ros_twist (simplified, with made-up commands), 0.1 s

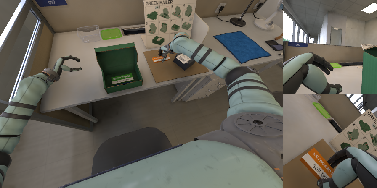R 606 -322 85, 1 -1 -100, 100 5 1, 34, tips 13 14 104, 17 61 105, 3 61 105. L 605 186 147, 25 -83 -50, -93 -6 -37, 36, tips 12 -15 104, 17 -64 105, 3 -63 105. Base. Head -16 53. Camera 153 -21 551, 42 -17 -89, -28 -96 5

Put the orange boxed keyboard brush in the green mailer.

right_twist: {linear: {x: -0.241, y: 0.176, z: 0.056}, angular: {x: -0.01, y: 0.02, z: -0.16}}
right_gripper: {position: 0.019}
right_thumb: {thumb_x: 0.000, thumb_y: 0.000, thumb_z: 0.000}
right_index: {index_x: 0.000, index_y: 0.000, index_z: 0.000}
right_middle: {middle_x: 0.000, middle_y: 0.000, middle_z: 0.000}
left_twist: {linear: {x: 0.000, y: 0.000, z: 0.000}, angular: {x: 0.00, y: 0.00, z: 0.00}}
left_gripper: {position: 0.036}
left_thumb: {thumb_x: 0.000, thumb_y: 0.000, thumb_z: 0.000}
left_index: {index_x: 0.000, index_y: 0.000, index_z: 0.000}
left_middle: {middle_x: 0.000, middle_y: 0.000, middle_z: 0.000}
cmd_vel: {linear: {x: 0.000, y: 0.000}, angular: {z: 0.00}}
head: {pan: 0.00, tilt: 0.00}
